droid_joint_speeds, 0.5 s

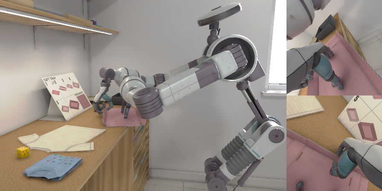R joints 92 23 -58 82 55 -95 32, 803 -50 33, -43 -11 -90, 87 22 -44, 7, tips 25 41 130, 26 83 134, 8 54 88. L joints 93 32 -75 108 58 -58 -4, 686 -78 21, 21 4 -98, -27 96 -2, 112, tips 22 8 154, 30 -124 154, 5 -123 154. Torso joints 391. Base. Camera 310 1510 428, 16 -97 -17, -99 -16 0

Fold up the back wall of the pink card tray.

[-0.04, 0.06, 0.02, 0.15, 0.01, -0.05, 0.06, 0.97, -0.004, -0.026, 0.013, -0.005, 0.027, 0.017, 0.000, 0.002, 0.012, 0.00, 0.00, 0.00, -0.01, 0.00, 0.00, 0.00, 0.18, -0.001, -0.002, -0.001, 0.001, 0.005, 0.004, 0.000, 0.000, 0.000, 0.000, 0.000, 0.000, 0.000]
